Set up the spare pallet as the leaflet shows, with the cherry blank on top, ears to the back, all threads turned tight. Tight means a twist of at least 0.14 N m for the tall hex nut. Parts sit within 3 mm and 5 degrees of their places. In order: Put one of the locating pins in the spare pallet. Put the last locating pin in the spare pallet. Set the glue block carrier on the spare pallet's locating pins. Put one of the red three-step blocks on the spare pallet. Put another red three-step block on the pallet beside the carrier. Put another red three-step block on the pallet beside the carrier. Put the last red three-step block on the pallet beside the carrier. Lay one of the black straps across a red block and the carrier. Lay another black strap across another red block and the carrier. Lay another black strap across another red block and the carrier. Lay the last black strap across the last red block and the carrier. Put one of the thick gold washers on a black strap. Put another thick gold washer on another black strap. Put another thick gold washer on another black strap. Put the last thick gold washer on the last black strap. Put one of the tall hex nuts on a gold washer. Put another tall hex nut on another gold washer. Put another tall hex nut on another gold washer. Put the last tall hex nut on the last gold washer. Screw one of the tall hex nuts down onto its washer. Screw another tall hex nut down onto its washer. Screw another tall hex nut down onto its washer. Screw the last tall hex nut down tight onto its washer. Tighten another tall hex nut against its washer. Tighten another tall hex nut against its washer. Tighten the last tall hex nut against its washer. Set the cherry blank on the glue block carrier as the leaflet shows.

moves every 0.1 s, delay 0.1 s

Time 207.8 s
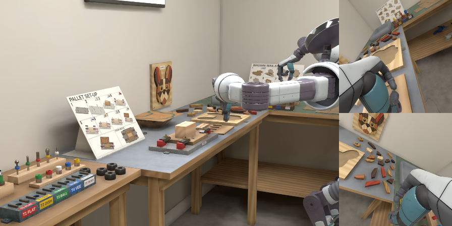C511 R681591981500600500425500566014t522534653i523582655m508555593e811569984 L574632863500600504486504401000t524456633i528428636m509446583e589580726

L473484461501467500500m500499498
L473488460501467500500
L473491460500467500500
Re500500501 L472493460499467500500e526504479
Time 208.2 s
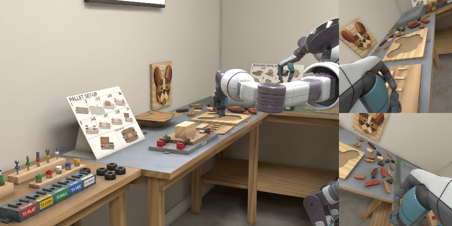C511 R681591981500600500425500566014t522534653i523582655m508555593e811569984 L564625849499600504524504403000t524456633i528428636m509445580e602579712

L472496459499467501500e523506482
L472499459500467501500
L472502459500468501500
L472504459499470501500
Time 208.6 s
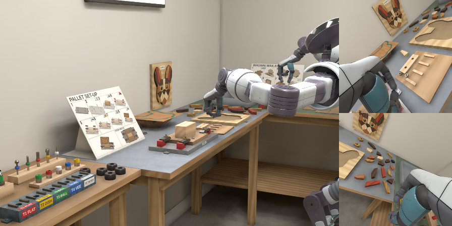C511 R681591981500600500425500566014t522534653i523582655m508555593e811569984 L552623830498600503570504429000t524456633i528428636m509445579e612581703

L475508464499478501500
L480512471499487500500
L488513482499495500500e506503497
L494512492
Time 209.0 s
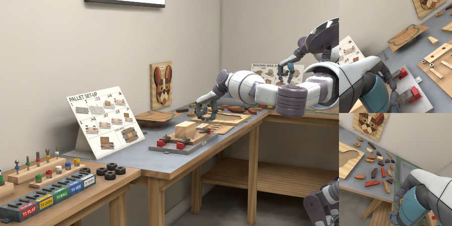C511 R681591981500600500425500566014t522534653i523582655m508555593e811569984 L542626815497600503589504455000t524456633i528428636m509445579e619580699

L498507499
L500503501
hold
hold
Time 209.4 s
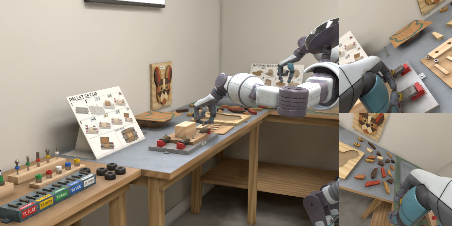C511 R681591981500600500425500566014t522534653i523582655m508555593e811569984 L540629813497600502590504456000t524456633i528428636m509445579e619581699

hold
L500501500
L501503500
L501504500
L501503500
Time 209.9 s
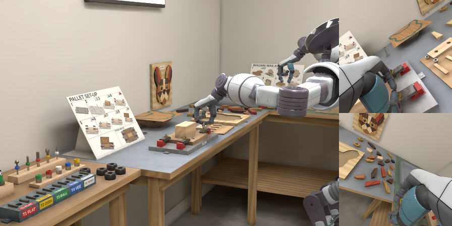C511 R681591981500600500425500566014t522534653i523582655m508555593e811569984 L540630813496600502590504456000t524456633i528428636m509445579e619581699

L500502500
L500502500
L500502500
L500502500
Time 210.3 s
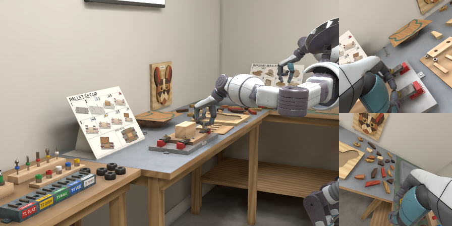C511 R681591981500600500425500566014t522534653i523582655m508555593e811569984 L540631813496600502590504456000t524456633i528428636m509445579e619581699

L500503500
hold
L500500500
hold
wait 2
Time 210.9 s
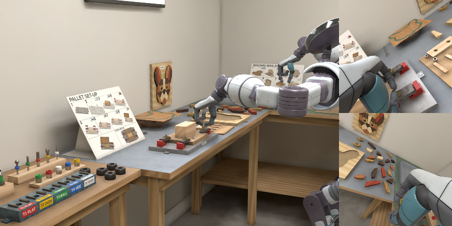C511 R681591981500600500425500566014t522534653i523582655m508555593e811569985 L540631813496600502590504456000t524456633i527428636m509445579e619581699

hold
hold
L500500499
L501500499
L502500499
hold
hold
L500500500t501496498i501507496m500500499
hold
hold
hold
L500500500
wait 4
L501500499t500498499i500503498
Lt500501500i500499500
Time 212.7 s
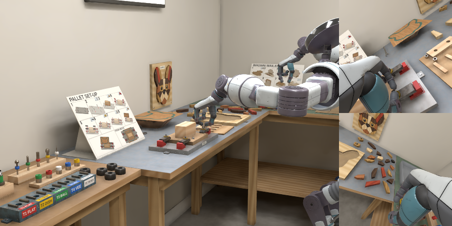C511 R681591981500600500425500566014t522534653i523582655m508555593e811569984 L540631813497600502590504456000t524456633i527428636m509445578e619581699

L501500499
L501499499i500499500
L501492500t500502500i500499500
L500485503500501500500t500502500i500499500
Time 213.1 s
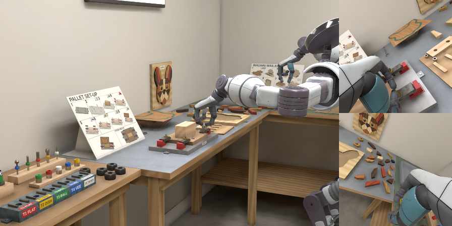C511 R681591981500600500425500566014t522534653i523582655m508555593e811569985 L541631813497600502590504456001t524456633i527426636m509445578e620581699

L500482517500508500500t500503500i500497499m500500501
L500484531500517500500m500501507
L499490539500527500500m500502509
L499496539500533500500i499500500m500502509
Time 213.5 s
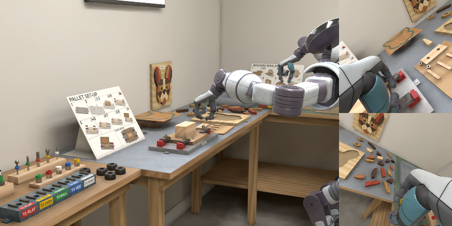C511 R681591981500600500425500566014t522534653i523582655m508555593e811569984 L541624822496600502581504442004t524459633i527423635m509446583e615580701

L499500538500536500500m500500507
L499502538500537500500m500499505
L499504539500537500500m500499503
L499508539500537499500
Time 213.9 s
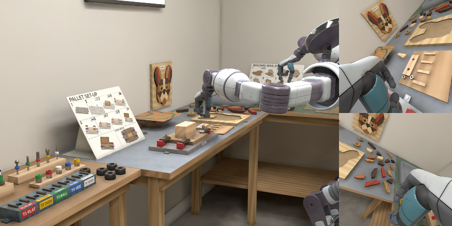C511 R681591981500600500425500566014t522534653i523582655m508555593e811569985 L541624837498600503542503409005t524460633i526423635m509446591e604579710

L499512538500537499500m500500501
L499515536501536499500e464500538
L500522532501532500500e468500539
L499527526500526500500
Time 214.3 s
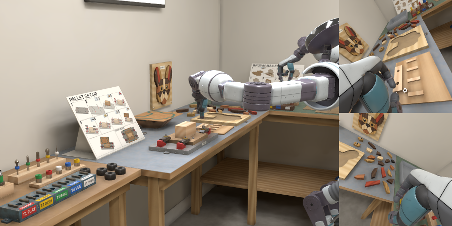C511 R681591981500600500425500566014t522534653i523582655m508555593e811569985 L540629853500600504491504400005t524460633i526423635m509446593e589580725

L500527516500515500500
L500520506500506500500
L500510500
hold
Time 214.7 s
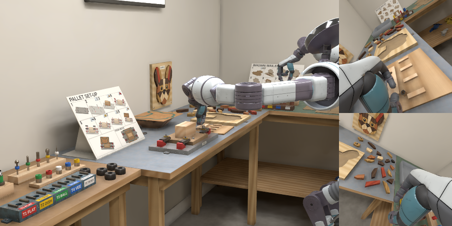C511 R681591981500600500425500566014t522534653i523582655m508555593e811569985 L540639858501600504472504404005t524460633i526423635m509446593e582581735

hold
hold
L501500500500505500500
L502500499500512500500
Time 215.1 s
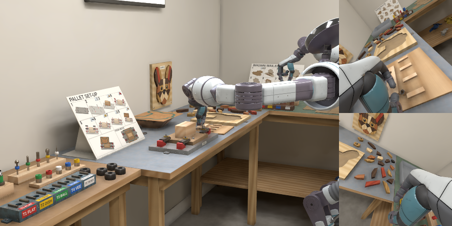C511 R681591981500600500425500566014t522534653i523582655m508555593e811569984 L540639858501600504472504404005t524460633i526423635m509446593e582581735

L502501499499521500500
L501500500499528500500
L501500501499532500500e483499529
L501501500499533499500
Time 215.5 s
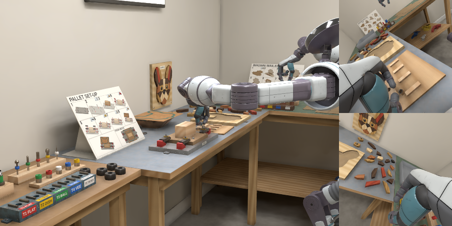C511 R681591981500600500425500566014t522534653i523582655m508555593e811569984 L541639858501600504443504418005t524460633i526423635m509446593e578582741

L502500500499533499500
L502500500499532500500
L502500500499530500500e487499530
L502500500499526500500
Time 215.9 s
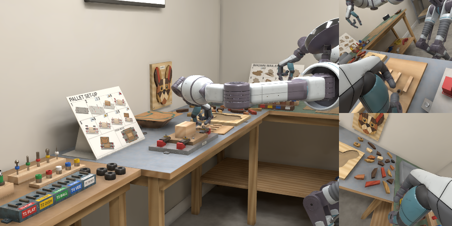C511 R681591981500600500425500566014t522534653i523582655m508555593e811569985 L542639858503600503412504452005t524460633i526423635m509446593e572582753

L502500500498519500500
L502501500498512500500
L503503499499506500500
L505506498
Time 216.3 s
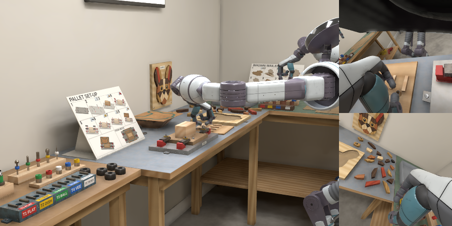C511 R681591981500600500425500566014t522534653i523582655m508555593e811569984 L543639858504600501403504475005t524460633i526423635m509446593e568582761

L505509498
L503511499
L501510499
L500507500
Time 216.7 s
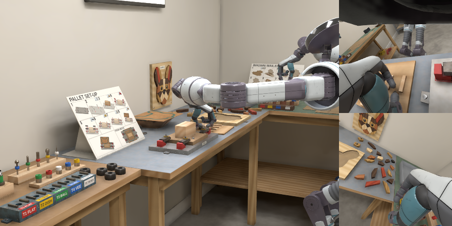C511 R681591981500600500425500566014t522534653i523582655m508555593e811569984 L544643857504600501403504475005t524460633i526423635m509446593e569583760

L500503500
hold
hold
Le499496501
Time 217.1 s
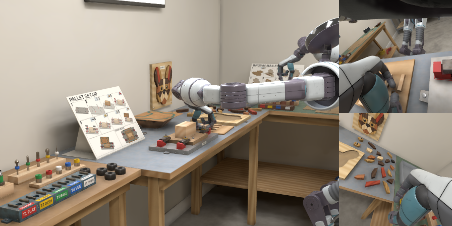C511 R681591981500600500425500566014t522534653i523582655m508555593e811569984 L544644857504600501403504475005t524460633i526423635m509446593e569584760

Le499491501
Le500486500
Le499485502
Le500484501
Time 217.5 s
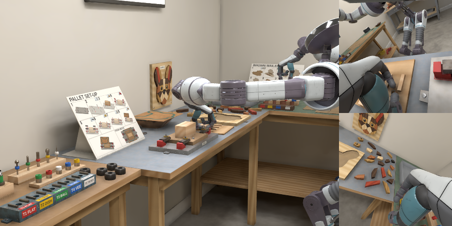C511 R681591981500600500425500566014t522534653i523582655m508555593e811569985 L544644857504600501403504475005t524460633i526423635m509446593e569581760

Le500485501
Le500483502
Le499484504
Le500483503
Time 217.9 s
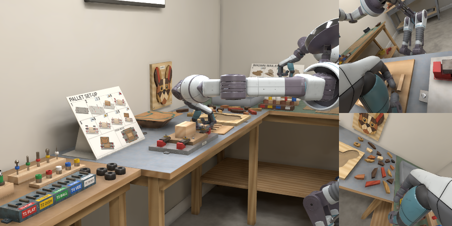C511 R681591981500600500425500566014t522534653i523582655m508555593e811570985 L544645857504600501403504475005t524460633i526423635m509446593e568574761

Re500500500 Le500483504
Le501484505
hold
hold
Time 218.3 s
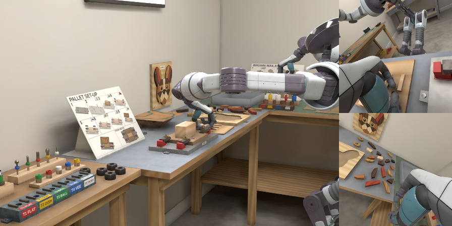C511 R681591981500600500425500566014t522534653i523582655m508555593e811569985 L544644857504600501403504475005t524460633i526423635m509446593e569567763

hold
hold
L500499500500501500500t500499500i500501500
Lt500496500i501505500
hold
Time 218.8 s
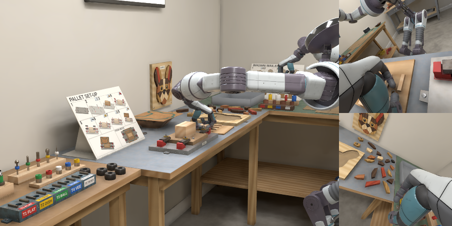C511 R681591981500600500425500566014t522534653i523582655m508555593e811569984 L544644857504600501403504476004t524459633i526424635m509446593e568567763

Lt500496500i501505500
Lt500497500i500505500
Lt500501500i500501499
Lt500499499i500503498m500500498
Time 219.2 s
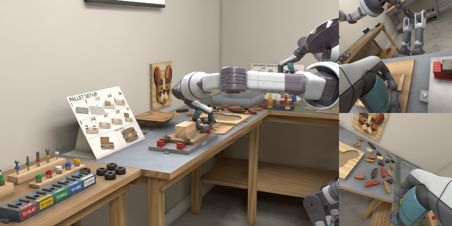C511 R681591981500600500425500566014t522534653i523582655m508555593e811569984 L544644857504600501403504476000t524456633i527428636m509446593e568567763

Lt501496498i501504497m500501496
L500497500t501495498
L500493500t501494498i501505498m500500496
L500485499500499500500m500500496
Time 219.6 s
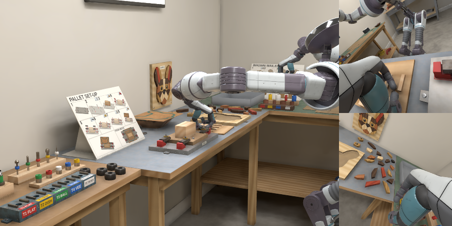C511 R681591981500600500425500566014t522534653i523582655m508555593e811569984 L544644857504600501403504476000t524457633i527429635m509447589e568567763

L499477497500498500500t501494497m500500496
L497465489500493500500i501506497m500500496e508490483
L494457479500486500500e513493470
L491458469500476500500m500500496e519506455
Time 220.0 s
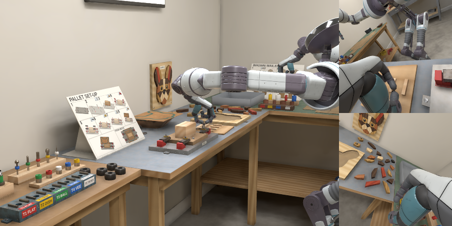C511 R681591981500600500425500566014t522534653i523582655m508555593e811570984 L544635855504600501404504472000t524456633i527429636m509446584e570564759

L489466462500469500500
L487475458500466500500
L487480458501465500500m500499498
L488484458501465500500
